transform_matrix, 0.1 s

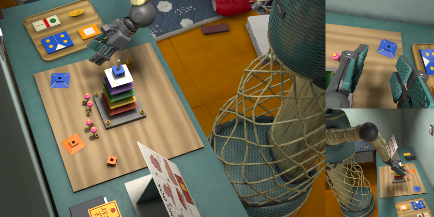R 726 -189 197, 68 -2 -73, -4 -100 -1, 48. Camera 822 884 1478, -18 -52 -83, -97 22 7
matrix: 0.732 -0.042 0.680 0.726 -0.038 -0.999 -0.022 -0.189 0.680 -0.010 -0.733 0.197; gripper: 0.048

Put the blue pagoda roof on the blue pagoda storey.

matrix: 0.726 -0.069 0.684 0.765 -0.054 -0.998 -0.043 -0.202 0.685 -0.006 -0.728 0.168
